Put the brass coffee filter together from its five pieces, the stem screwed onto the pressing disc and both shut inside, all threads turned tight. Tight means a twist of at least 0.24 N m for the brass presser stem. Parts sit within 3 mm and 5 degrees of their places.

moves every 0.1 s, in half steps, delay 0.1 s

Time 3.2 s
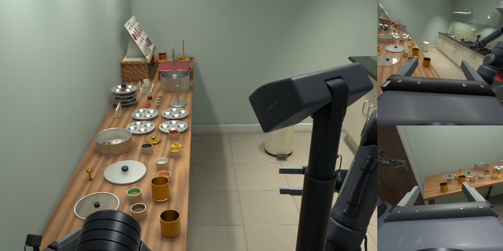C526 R570671503402507519519505598110e615603448 L445662432555507583583486446110e470608366

hold
B501497501
B504490504
R502500500 L502498500 B507479509
B511469513
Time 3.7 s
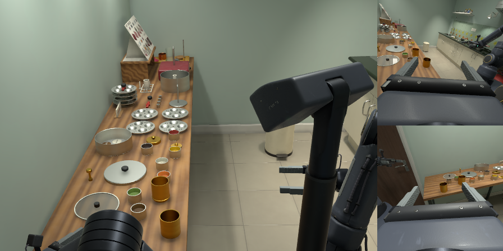C526 R570670504402507518519504598110e616603449 L446662433554507584584486447110e471608367

L506498504 B515459516
B519450520
B521443524
B523439525
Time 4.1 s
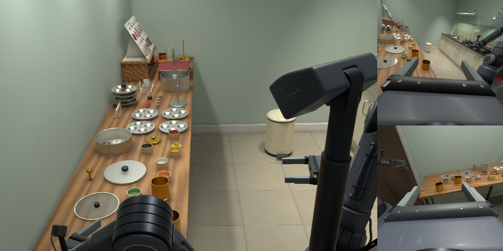C526 R577671520401507513514505599110e624603465 L456662442550507586586486451110e484608376

B524435527
B525433528
B525434528
B525436526
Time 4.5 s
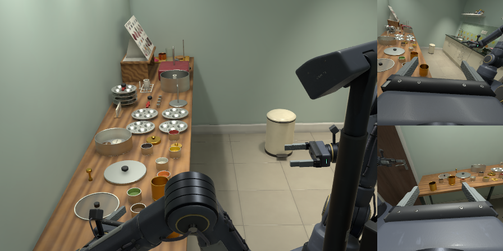C526 R585671543400507506506505600110e636603492 L471661457543507590590486458110e503608392

B523439525
B521443524
B518450521
B516458517
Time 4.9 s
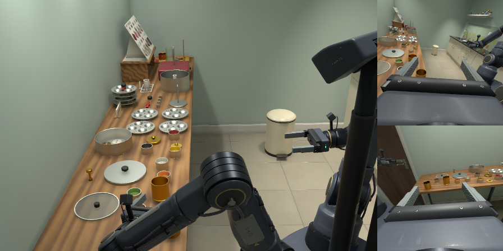C526 R591671566400507499499505600110e645603518 L483661471537507593592486465110e520608409

B512467513
B508477510
B504488505
B503495503
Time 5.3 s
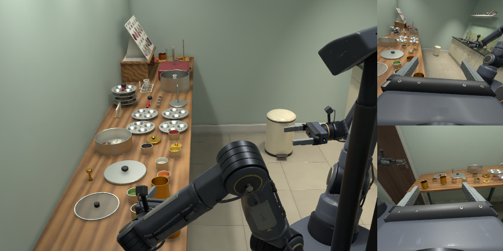C526 R594671577400507495495505600110e650603534 L489661479533507594594486468110e529608420

B507494504
B513489509
B520483513
B527477518
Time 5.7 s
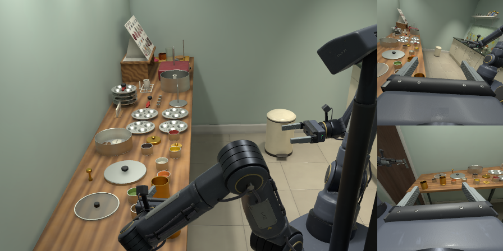C526 R591671581400507493494504600110e649603538 L488662481532507595594486469110e530608423

B534472522
B539467526
B544463530
B547460532
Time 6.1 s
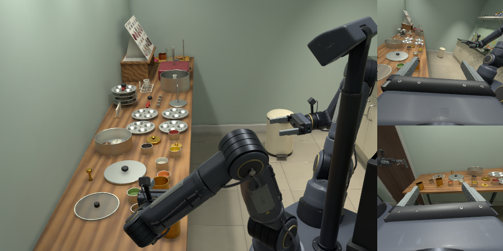C526 R582671599401507487487504599110e644603558 L486662492525507596596486476110e532608436

B551458534
B554456536
B558453539
B559452539
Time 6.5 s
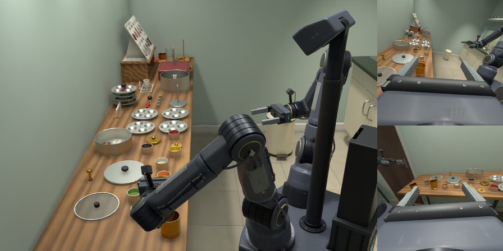C526 R567671623403507477477504597110e633603588 L482661508516507599598486485110e533608455

B558452538
B558452539
B556455537
B554456536
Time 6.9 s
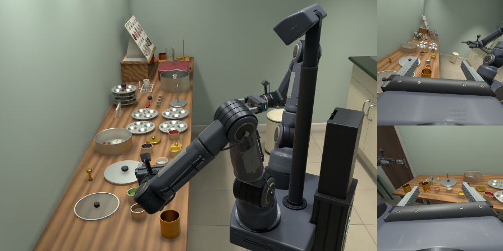C526 R548671649406507466467505594110e617603621 L476661525505507600599486496110e532608478

B549460532
B545462531
B541466528
B536470524
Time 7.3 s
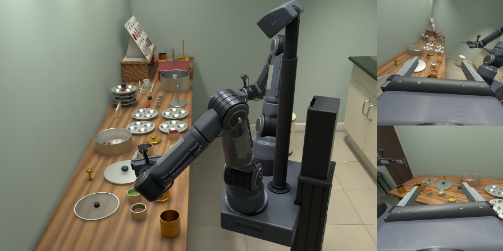C526 R529671669410507458458505591110e599603648 L469662538496507600599486505110e529608497

B529475519
B522481515
B516486512
B510492507
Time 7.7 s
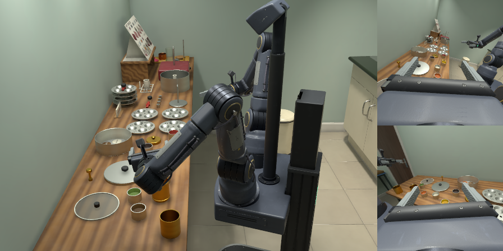C526 R517671679412507453453505588110e588603664 L464661546490507599598486511110e526608510

hold
hold
hold
hold
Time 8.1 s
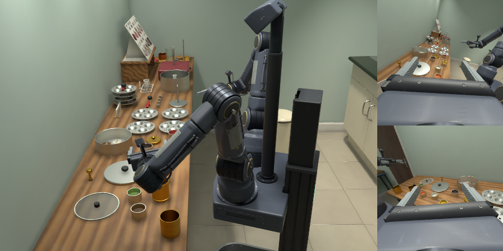C526 R516671680412507452453505588110e585603667 L464661547490507599598486511110e525608512

hold
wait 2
R498504500 L498502504498500504500
R494512500502502498466 L490508510496498510460
R478536502504506494500 L468522526488496526460
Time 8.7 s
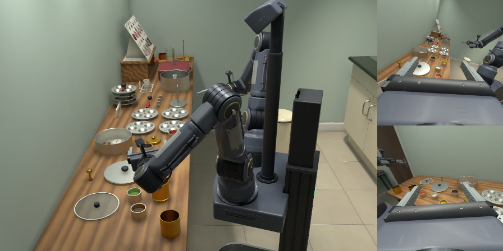C526 R515671681412507453453504588110e585603667 L463662547489507599598487511110e525608512

R460562504508512488500 L446536545476494544460
R438590509512518480500 L423552567463494564500
R428608511516522472500 L409560577453494579460
R424618511516526468500 L403564581445500587460
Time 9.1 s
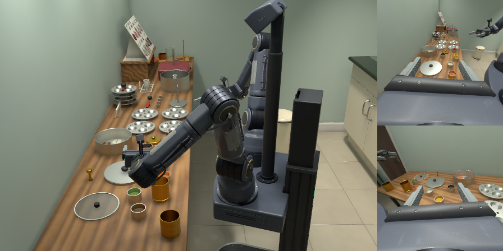C526 R507683681410516460460504591080e583605674 L453669556483518597597517514090e523609510

R426620511516528466500 L401566581437506587472
R430616509514526466500 L403564577431512583500
R436612505510522470500 L405560575429518581500
R454588500506516478500 L419550565435520567500
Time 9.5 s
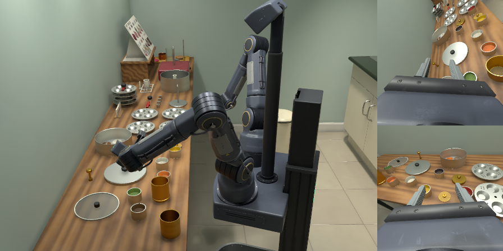C526 R492707684411540479477501597076e575612688 L433682572469542585570571491048e514613507

R470564498504510488500 L431542555441522555500
R484534500 L442536545448522545500
R494516500502502498500 L450532539454522536500
L454532536454522530500
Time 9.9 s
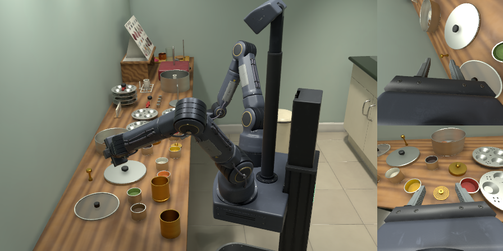C526 R484721684414549486484500599076e565620698 L418692584460560570533580450048e501618510

L454532536454524528500
L452534537454528526500
L450538539450534525500
L442548547440546525500
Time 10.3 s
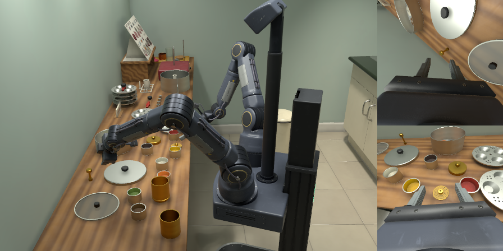C526 R484722684414550487485500599076e564621698 L408699592458571556506564423048e491619523

L435558553430556525500
L433564553430562519500
L439564549436564513500
L454560534452550505500
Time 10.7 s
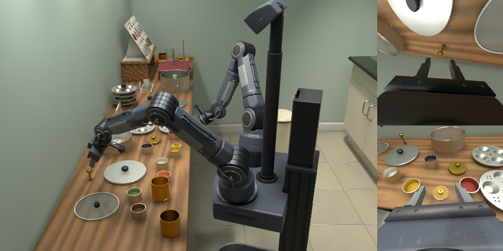C526 R484722684414550487485500599076e564621698 L395710603463586536465523409048e477626544

L470552524468536502500
L484532510486518500500
L494514504496506500500
L500504500
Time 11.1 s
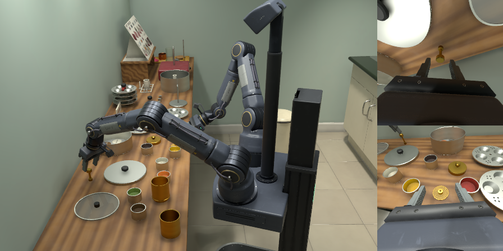C526 R484722684414550487485500599076e564621698 L388721609469592523441500419048e468639556

hold
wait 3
L502498498
R502498498 L502496496
hold
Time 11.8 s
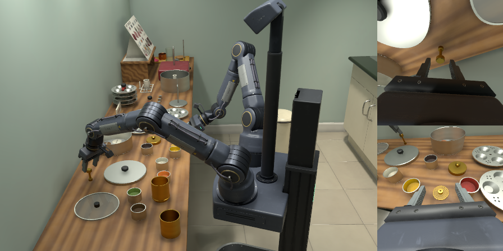C526 R484722684414550487485500599076e564621698 L388722609469592523441500419048e468639556

hold
hold
R498508496 L498512500
R494520494 L496522502
R486536494 L494528504
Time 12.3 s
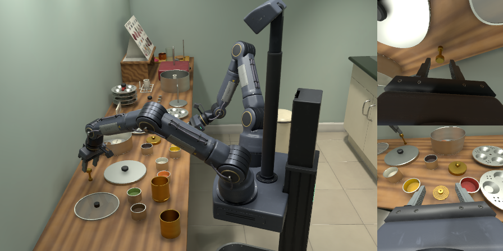C526 R484722683414550487485500599076e564621698 L387722609469592523441500419048e468639556

R482544494 L494522504
R482546494e462548534 L496512502
R484538496
R490526498
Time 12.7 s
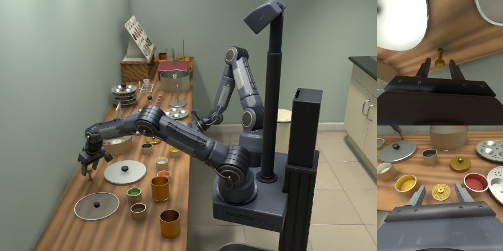C526 R480731682414550487485500599076e557629704 L386727610469592523441500419048e466643558

R494516498
hold
R500502498
hold
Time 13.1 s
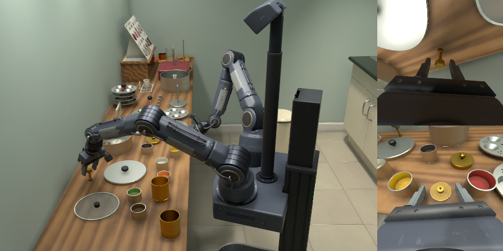C526 R478735682414550487485500599076e553633707 L386727610469592523441500419048e466643558

R500498498500500500469 L502498498500500500464
hold
hold
hold
hold
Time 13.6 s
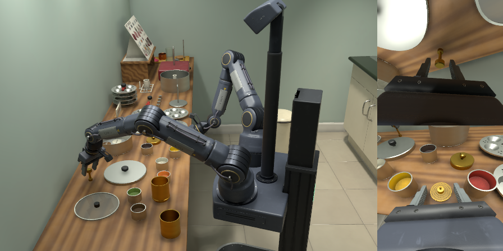C526 R478735682414550487485500599061e553633707 L386727609469592522441500419045e466643558

hold
hold
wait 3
L502494500
L504486502
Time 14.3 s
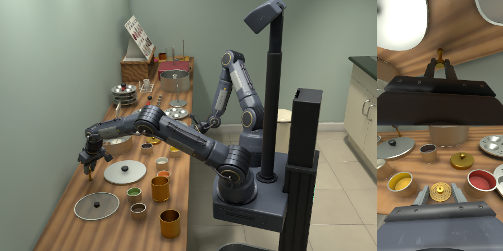C526 R478735682414550487485500599056e553633707 L386727609469592522441500419023e466643558

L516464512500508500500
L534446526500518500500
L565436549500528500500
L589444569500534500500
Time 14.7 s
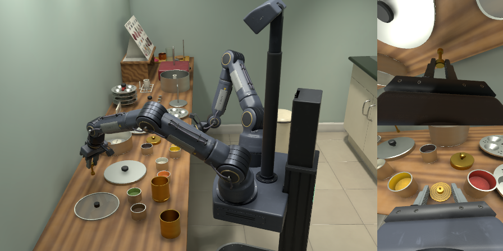C526 R478735682414550487485500599056e553633707 L390719613471592525435500424023e468639557

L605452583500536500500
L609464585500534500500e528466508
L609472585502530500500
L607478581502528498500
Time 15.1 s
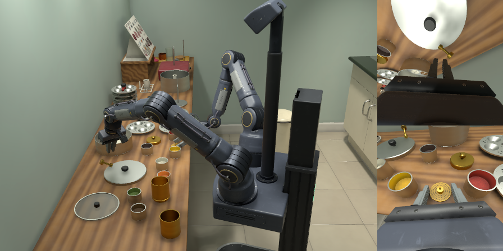C526 R478735682414550487485500599056e553633707 L411710630477592531419499442012e475630558

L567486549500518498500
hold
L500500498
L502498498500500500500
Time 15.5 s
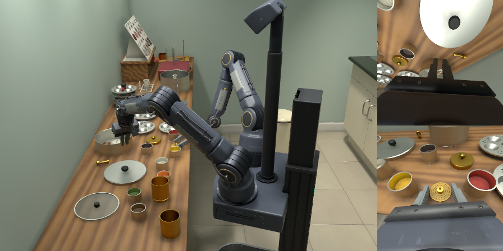C526 R478735682414550487485500599056e553633707 L423708639481592533413500451012e478626560

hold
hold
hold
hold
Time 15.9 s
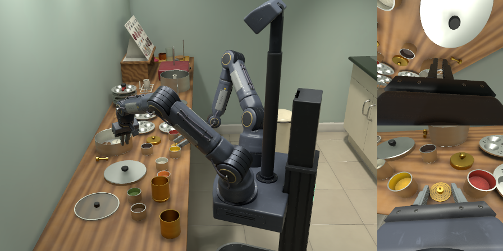C526 R478735682414550487485500599056e553633707 L423708639481592533413500451012e478626560

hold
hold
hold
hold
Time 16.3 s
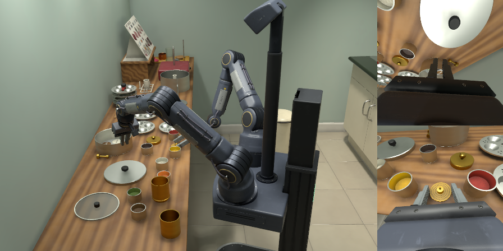C526 R478735682414550487485500599056e553633707 L423708639481592533413500451012e478626560

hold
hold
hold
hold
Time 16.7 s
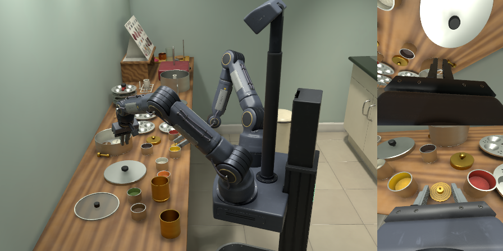C526 R478735682414550487485500599056e553633707 L423708639481592533413500451012e478626560

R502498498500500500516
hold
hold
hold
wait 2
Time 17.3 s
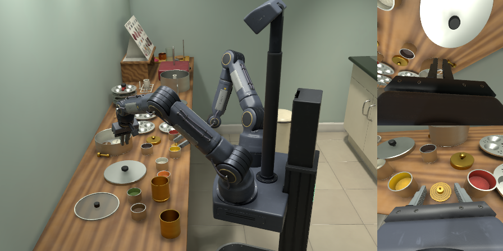C526 R478735682414550487485500599072e553633707 L423708639481592533413500451012e478626560

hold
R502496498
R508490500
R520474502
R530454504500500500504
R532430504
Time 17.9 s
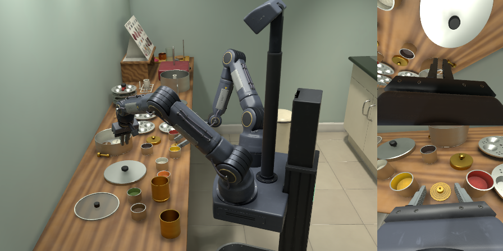C526 R480733682414550487485500599072e555631706 L423708639481592533413500451012e478626560

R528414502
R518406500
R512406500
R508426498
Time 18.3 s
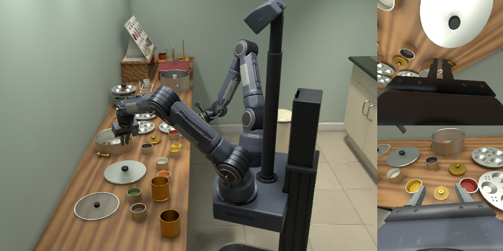C526 R485717683415550487485500599076e569616694 L423708639481592533413500451012e478626560

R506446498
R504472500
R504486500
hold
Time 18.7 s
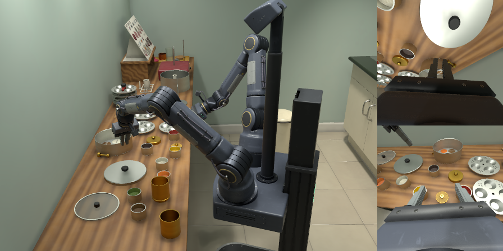C526 R486705683415550487485500599076e577609682 L423708639481592533413500451012e478626560

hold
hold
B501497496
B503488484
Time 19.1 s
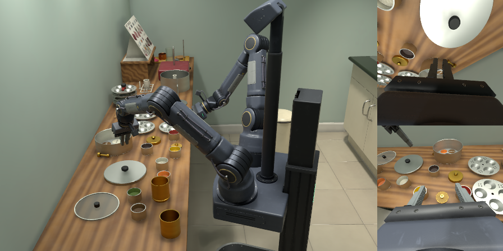C526 R487705683415550487485500599076e577609682 L423708639481592533413500451012e478626560

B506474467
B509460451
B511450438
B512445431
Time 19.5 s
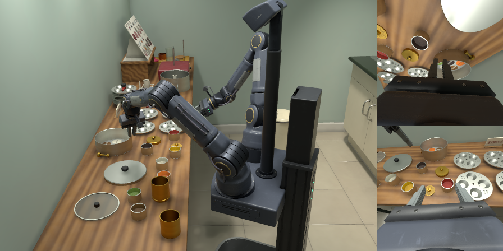C526 R498705703414550496495500600076e586609691 L430708665485592535408500460012e477626577

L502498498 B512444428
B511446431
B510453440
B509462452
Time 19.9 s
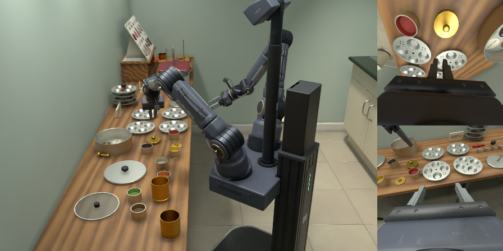C526 R527705738414550513515500599076e610609708 L452708715492592537402500479012e481626619

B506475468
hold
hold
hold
